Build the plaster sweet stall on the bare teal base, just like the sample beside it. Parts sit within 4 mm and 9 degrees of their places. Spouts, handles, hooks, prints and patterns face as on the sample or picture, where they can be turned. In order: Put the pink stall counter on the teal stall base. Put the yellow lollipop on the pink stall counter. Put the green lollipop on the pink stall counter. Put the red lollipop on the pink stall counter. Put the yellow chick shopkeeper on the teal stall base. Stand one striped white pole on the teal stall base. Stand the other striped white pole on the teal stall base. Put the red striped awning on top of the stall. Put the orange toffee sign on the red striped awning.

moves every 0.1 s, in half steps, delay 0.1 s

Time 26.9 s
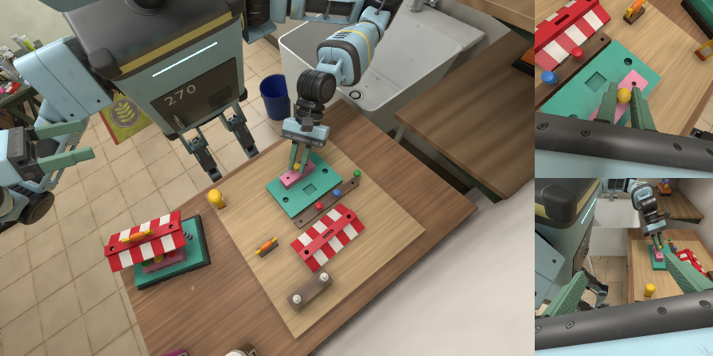C562 R401585321576539553563478426110e322629310 L498653332473574439409501542019e560606427

L500512500
L500510500
L500508500
hold
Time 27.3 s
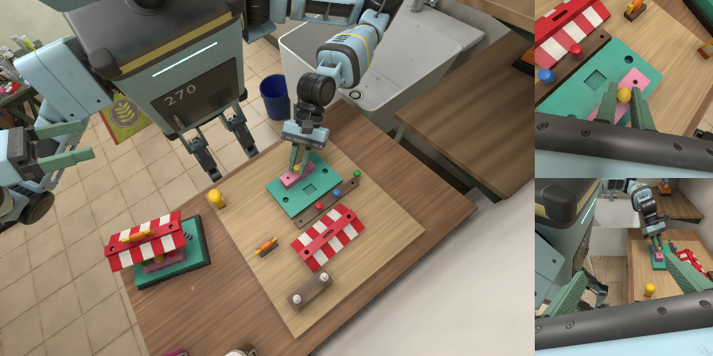C562 R401585321576539553563478426110e322629310 L498655332473574439409501542019e560608427

hold
L502502501502500501520
hold
L500502500500500500500
L500500500
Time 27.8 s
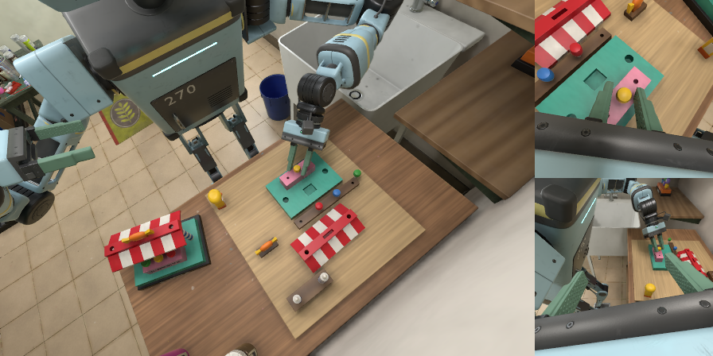C562 R401585321576539553563478426110e322629310 L498655332473574439409501542039e560608427

hold
hold
hold
hold
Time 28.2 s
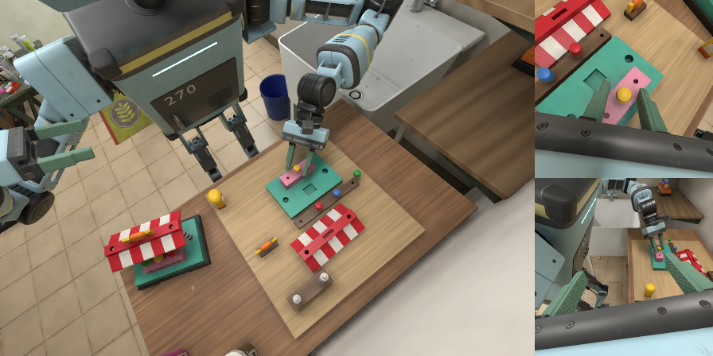C562 R401585321576539553563478426110e322629310 L498655332472574439409501542039e560608427

hold
hold
L500490500e501488498
L500478500
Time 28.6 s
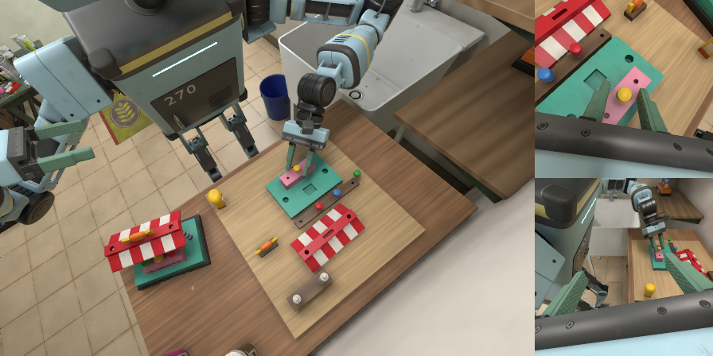C562 R401585321576539553563478426110e322629310 L498655332473574439409501542039e560608427

L504458502500498500500
L510446502500496500500
L531450504497488501500
L552466506497478501500
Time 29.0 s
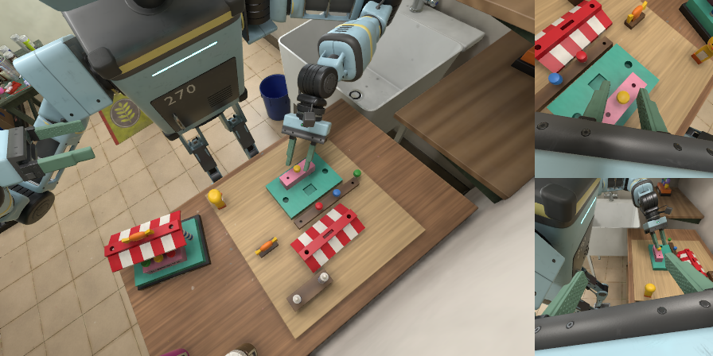C562 R401585321576539553563478426110e322629310 L500645332474574438408501539039e560602430

L570488509497470503500
L582504510495464502506
L587516510493462501500e498500551
L589518510494462500500
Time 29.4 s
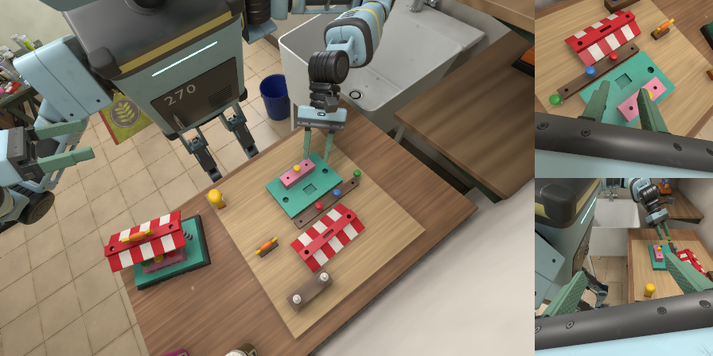C562 R401585321576539553563478426110e322629310 L513643334486572432402500520045e561602438

L588516512496464500500
L586518512496464500500
L571528505496470500500
L552534500496478498500
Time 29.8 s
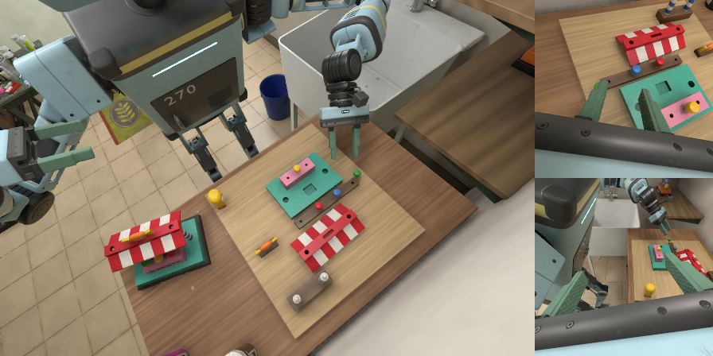C562 R401585321576539553563478426110e322629310 L534648337508569428401500490045e560603448

L530532495498488499500
L512524492500494500500
L502512494500498500500
hold
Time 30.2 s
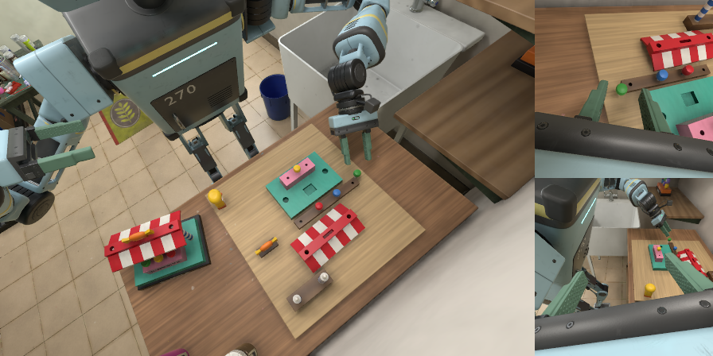C562 R401585321576539553563478426110e322629310 L540654336514568428402500481045e559606447

hold
L501506498500500500495
L500514494
L501524487500500500495
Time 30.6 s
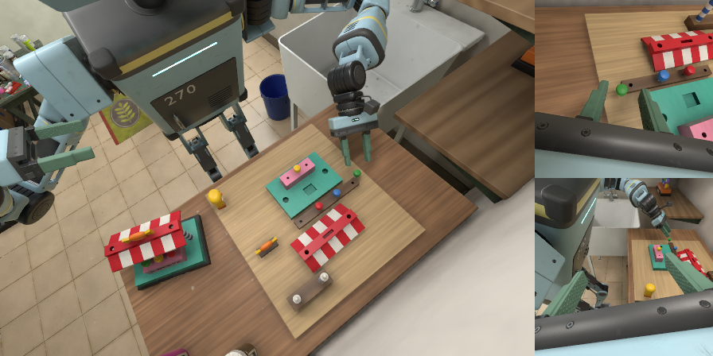C562 R401585321576539553563478426110e322629310 L540655335514568428402500481040e559606446

L503530482
L503532482500500500495e500510478
L504530484
L503522486498500499495
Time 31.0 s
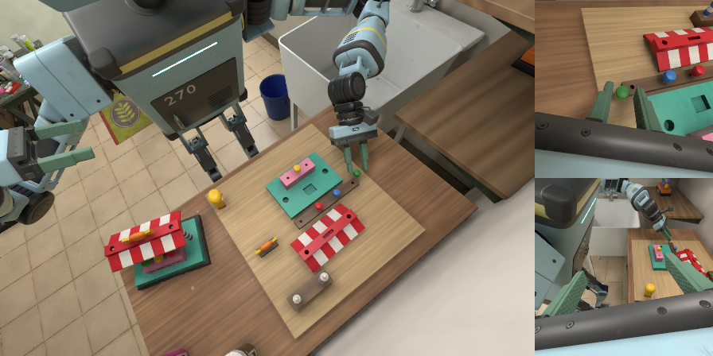C562 R401585321576539553563478426110e322629310 L541661332514568428402500481030e559609442

L501518492
L502506496500500500500
hold
hold
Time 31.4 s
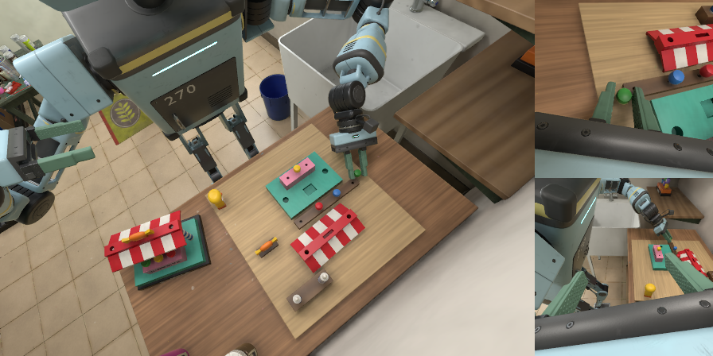C562 R401585321576539553563478426110e322629310 L541664330514567427402500482025e559610441

L500500500500500500495
hold
L500500500500500500495
hold
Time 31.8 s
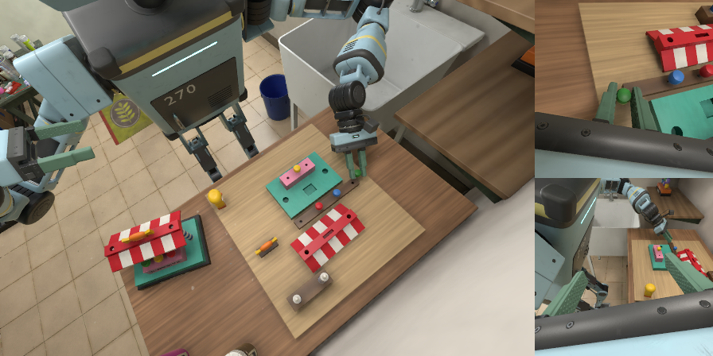C562 R401585321576539553563478426110e322629310 L541664330514567427402500482020e559610441

L500500500500500500495
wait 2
L500490500
L498478499
L497464501
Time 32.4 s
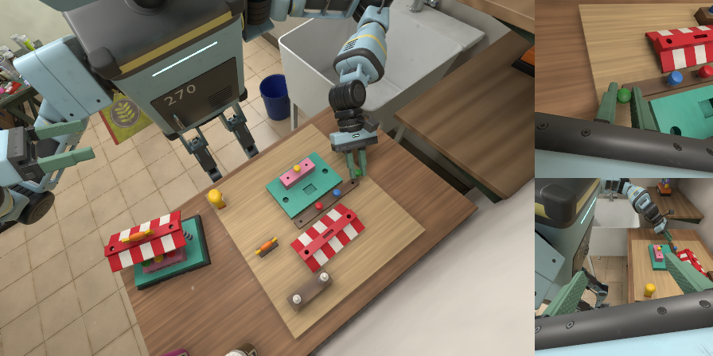C562 R401585321576539553563478426110e322629310 L541662330514567427402500482019e559610441

L495456502501504498500
L474454505501514498500
L452460506500524500500
L435468510500532500500
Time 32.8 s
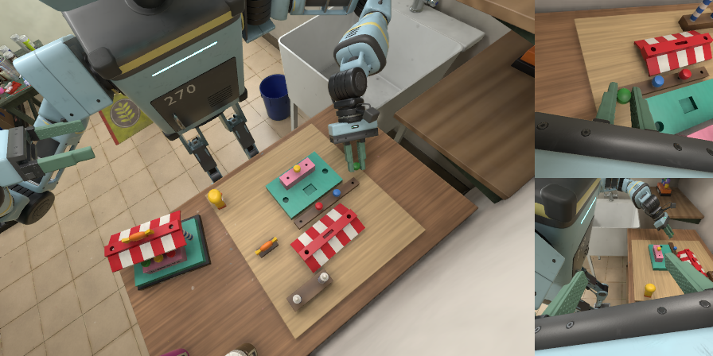C562 R401585321576539553563478426110e322629310 L537653331509568427401501488019e560606442

L426474513500536500500e503480503
L420476515500538500500
L420478515500538500500
L422478516500538500500
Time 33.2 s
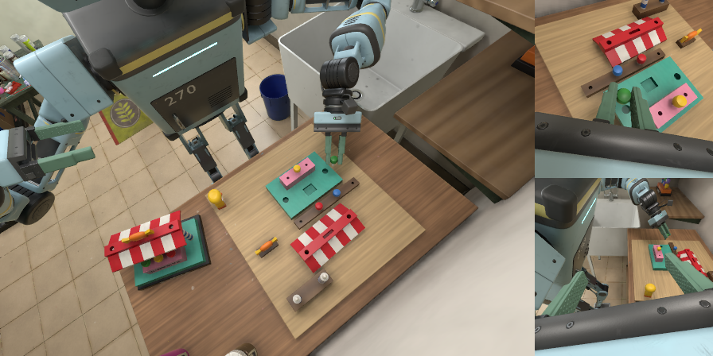C562 R401585321576539553563478426110e322629310 L519647334487567427402501519019e560602443

L427482515500536500500
L442498511500528500500
L458518509500520500500
L476524505500512500500
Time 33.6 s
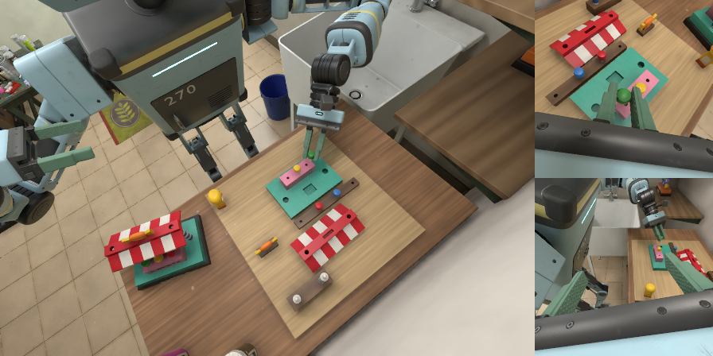C562 R401585321576539553563478426110e322629310 L506646337472568432408502539019e560602440

L491522501
L500514500
hold
hold
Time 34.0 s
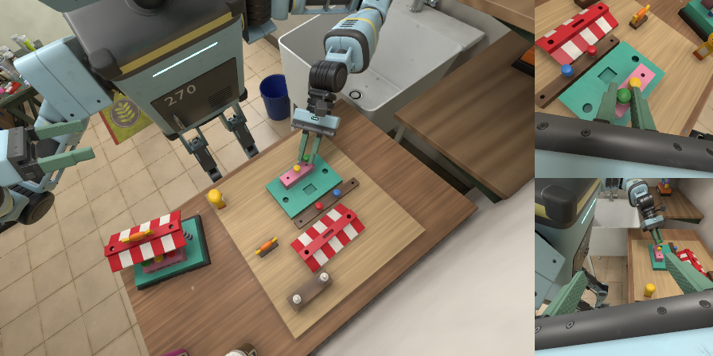C562 R401585321576539553563478426110e322629310 L505649337471567432409502541019e560604440

hold
L501504498
L501508498
L500510500
L500510500
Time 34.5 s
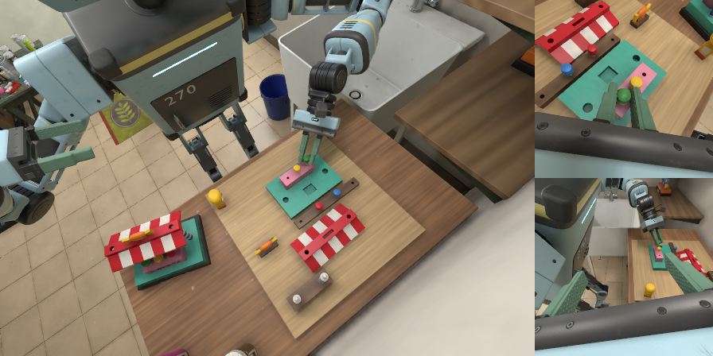C562 R401585321576539553563478426110e322629310 L505651337471567432409502541019e560604440

L500510500
L500510500
L500510500
L500512500
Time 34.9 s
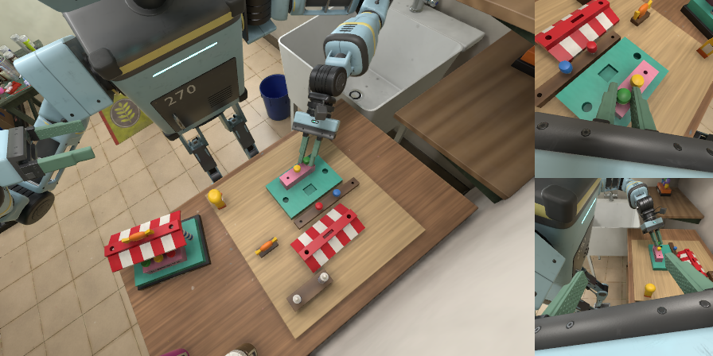C562 R401585321576539553563478426110e322629310 L505653337471567432409502541019e560605440

L500510500e501496498
L500508500
hold
hold
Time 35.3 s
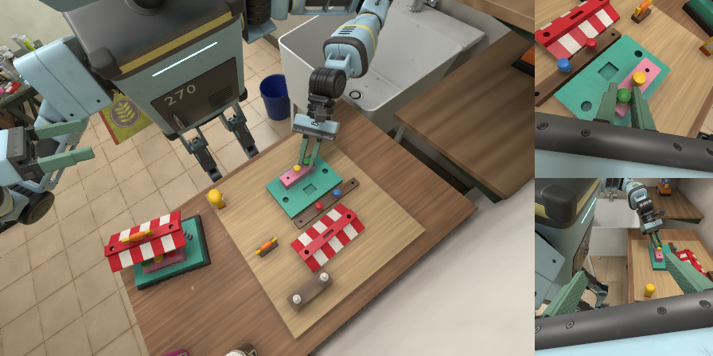C562 R401585321576539553563478426110e322629310 L505655337471567432409502541019e560605439

hold
L500500500500500500520
hold
hold
L500500500
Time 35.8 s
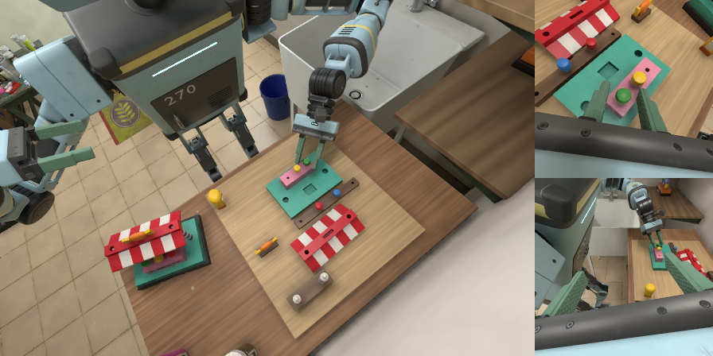C562 R401585321576539553563478426110e322629310 L505655337471567432409502541039e560605439

hold
hold
hold
hold
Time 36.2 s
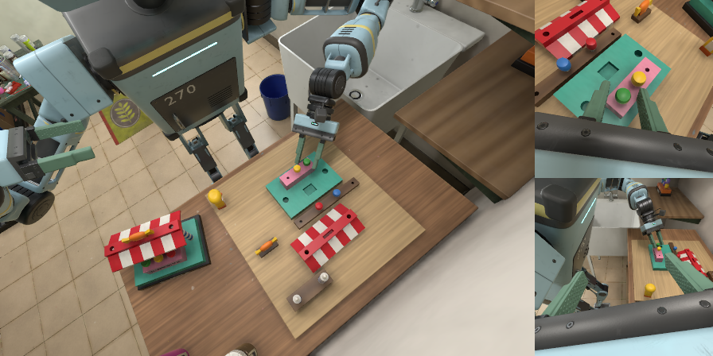C562 R401585321576539553563478426110e322629310 L505655337471567432409502541039e560605439

hold
hold
hold
hold
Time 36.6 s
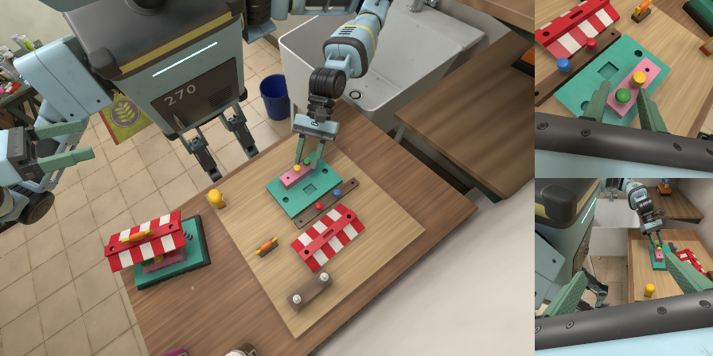C562 R401585321576539553563478426110e322629310 L505655337471567432409502541039e560605439

hold
hold
hold
hold
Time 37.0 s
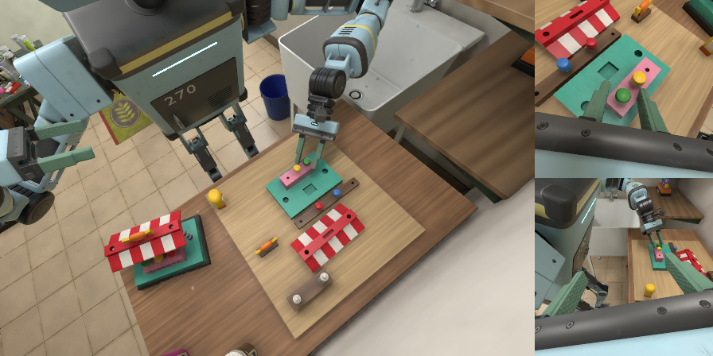C562 R401585321576539553563478426110e322629310 L505655337471567432409502541039e560605439

hold
L500492500
L500480500
L501464498
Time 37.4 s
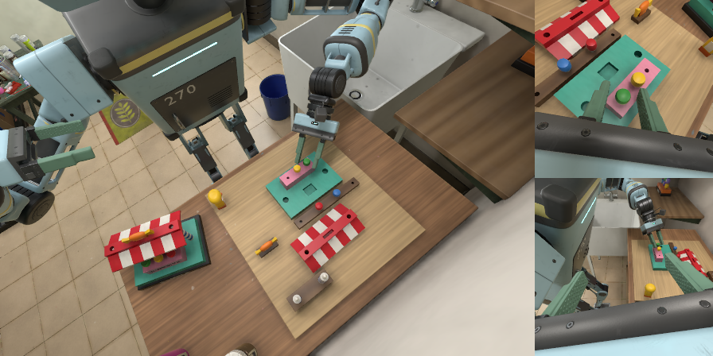C562 R401585321576539553563478426110e322629310 L505653337471567432409502541039e560604440

L502456496500498500500
L505466489503494499500
L509482478505490498500
L514492460507482499500
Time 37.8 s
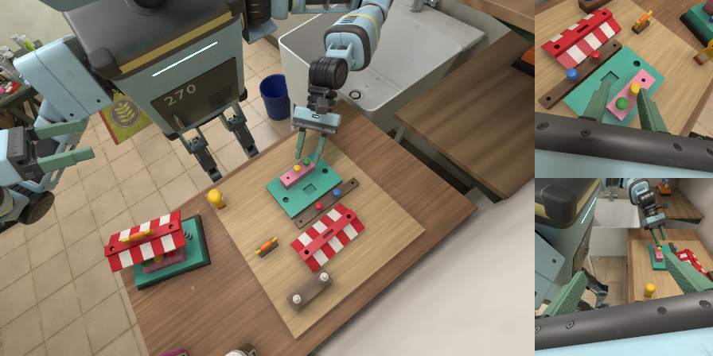C562 R401585321576539553563478426110e322629310 L506646334474569432407502537039e561602437

L518494451510472497506
L518494451512468496500e498494432
L515492454512466498500e494490430
L510494461512466498500
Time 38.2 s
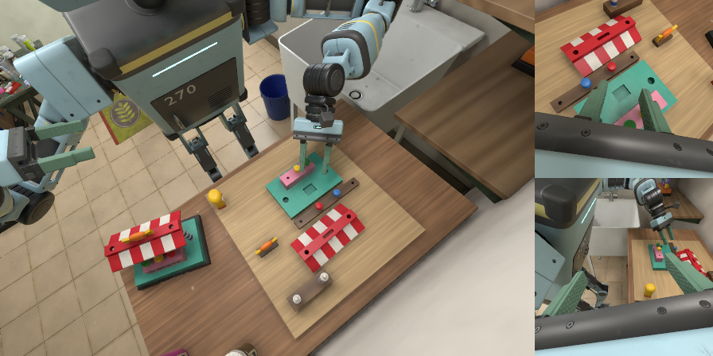C562 R401585321576539553563478426110e322629310 L509645325488574434402501519045e560602427

L507494466512466498500
L505494472513468501500
L503496477512470503500
L502508479508476501500
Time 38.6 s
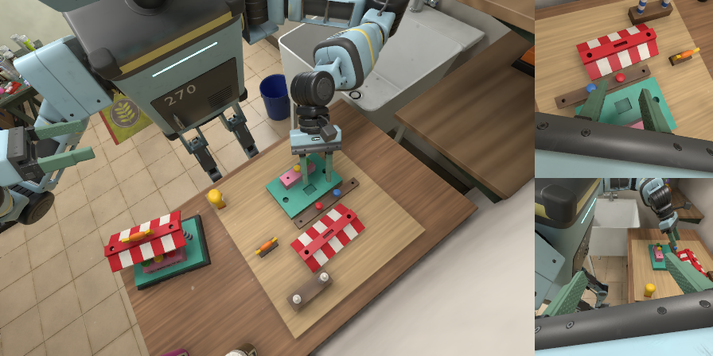C562 R401585321576539553563478426110e322629310 L511643317506580441400500491045e557600410

L502522479506482500500
L505538478504490500500
L505546478502494501500
L502540484
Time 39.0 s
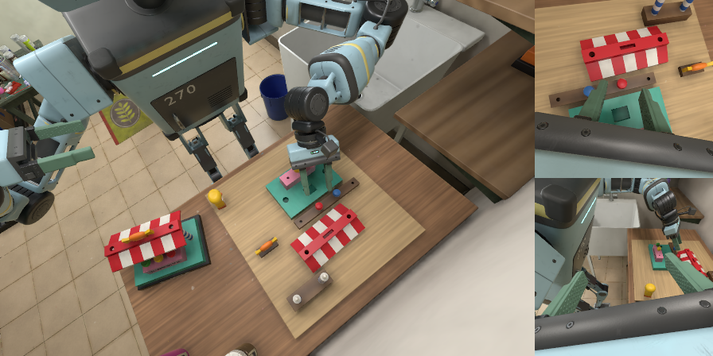C562 R401585321576539553563478426110e322629310 L512650313511582444402501482045e554604403

L502526490
L502512496
hold
L500500500
